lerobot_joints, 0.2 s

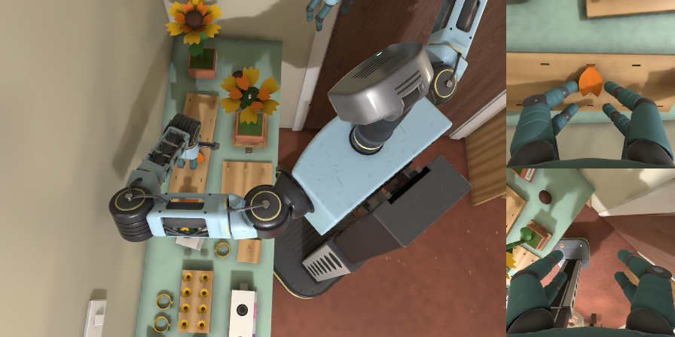R joints 127 64 -107 118 -69 97 -36, 397 -246 353, 1 0 -100, -1 -100 0, 74, tips 19 -45 131, 19 45 131, -19 45 131, -19 -45 131. L joints 85 56 -117 111 70 -63 17, 416 247 47, 6 6 -100, -70 71 0, 36, tips 19 26 131, 19 -26 131, -19 -26 131, -19 26 131. Torso joints 758. Base. Camera -39 364 1284, 23 -19 -95, -63 -78 0
{"right_j1.pos": 126.7, "right_j2.pos": 64.0, "right_j3.pos": -106.8, "right_j4.pos": 118.3, "right_j5.pos": -69.1, "right_j6.pos": 96.7, "right_j7.pos": -36.0, "right_grip.pos": 67, "right_thumb_x.pos": 18.6, "right_thumb_y.pos": -45.4, "right_thumb_z.pos": 130.7, "right_index_x.pos": 18.6, "right_index_y.pos": 45.1, "right_index_z.pos": 131.1, "right_middle_x.pos": -18.6, "right_middle_y.pos": 44.9, "right_middle_z.pos": 130.9, "right_ring_x.pos": -18.6, "right_ring_y.pos": -45.1, "right_ring_z.pos": 130.7, "left_j1.pos": 84.8, "left_j2.pos": 55.6, "left_j3.pos": -117.3, "left_j4.pos": 110.6, "left_j5.pos": 69.6, "left_j6.pos": -63.2, "left_j7.pos": 16.6, "left_grip.pos": 32, "left_thumb_x.pos": 18.6, "left_thumb_y.pos": 25.9, "left_thumb_z.pos": 130.9, "left_index_x.pos": 18.6, "left_index_y.pos": -26.0, "left_index_z.pos": 131.2, "left_middle_x.pos": -18.6, "left_middle_y.pos": -26.4, "left_middle_z.pos": 130.7, "left_ring_x.pos": -18.6, "left_ring_y.pos": 26.2, "left_ring_z.pos": 130.8, "t1.pos": 757.8, "forward.pos": 0.0, "left.pos": 0.0, "turn_left.pos": 0.0}

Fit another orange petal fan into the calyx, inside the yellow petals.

{"right_j1.pos": 126.7, "right_j2.pos": 64.0, "right_j3.pos": -106.8, "right_j4.pos": 118.3, "right_j5.pos": -69.1, "right_j6.pos": 96.7, "right_j7.pos": -36.0, "right_grip.pos": 67, "right_thumb_x.pos": 18.6, "right_thumb_y.pos": -46.2, "right_thumb_z.pos": 130.6, "right_index_x.pos": 18.6, "right_index_y.pos": 46.0, "right_index_z.pos": 131.0, "right_middle_x.pos": -18.6, "right_middle_y.pos": 45.8, "right_middle_z.pos": 130.9, "right_ring_x.pos": -18.6, "right_ring_y.pos": -45.9, "right_ring_z.pos": 130.7, "left_j1.pos": 84.8, "left_j2.pos": 55.6, "left_j3.pos": -117.3, "left_j4.pos": 110.6, "left_j5.pos": 69.6, "left_j6.pos": -63.2, "left_j7.pos": 16.6, "left_grip.pos": 23, "left_thumb_x.pos": 18.6, "left_thumb_y.pos": 20.9, "left_thumb_z.pos": 130.9, "left_index_x.pos": 18.6, "left_index_y.pos": -21.0, "left_index_z.pos": 131.2, "left_middle_x.pos": -18.6, "left_middle_y.pos": -22.4, "left_middle_z.pos": 130.7, "left_ring_x.pos": -18.6, "left_ring_y.pos": 22.2, "left_ring_z.pos": 130.8, "t1.pos": 757.8, "forward.pos": 0.0, "left.pos": 0.1, "turn_left.pos": 0.0}
